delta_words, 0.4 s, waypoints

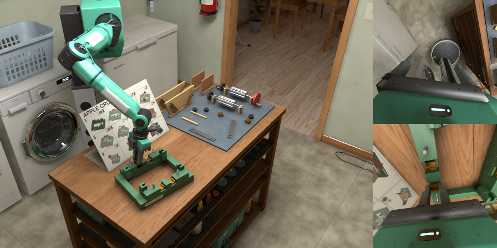R -221 1052 1216, -16 98 -13, 63 0 -78, 23. L -230 708 2302, -1 100 0, 22 0 -98, 110. Base. Camera 1138, 0 58 82, 100 0 0

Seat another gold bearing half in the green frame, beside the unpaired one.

R down 10 tipaway 0 close 11 L right 0 B500500500
